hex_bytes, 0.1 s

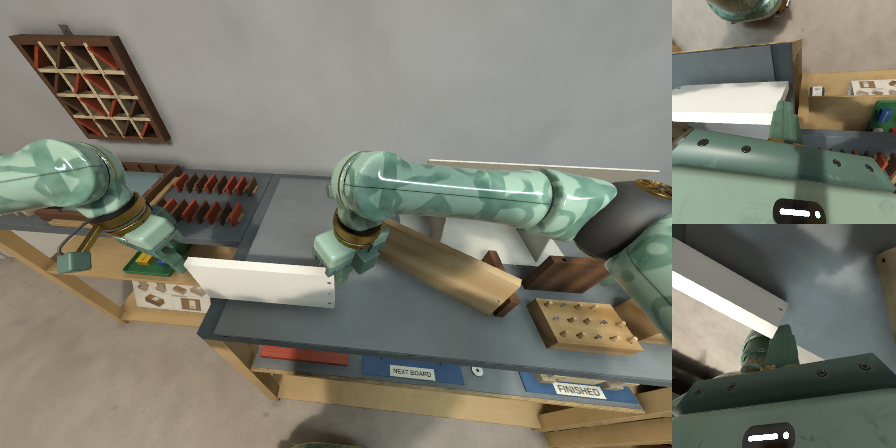R 9 380 239, -15 99 2, 80 11 58, 0. L -293 379 260, 17 99 1, -90 15 40, 0. Base. Head 5 46. Camera 526, 0 72 70, 100 0 0

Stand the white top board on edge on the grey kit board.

78D79C80F7E8800821FFD88E7D2802800800800FED800800800800800
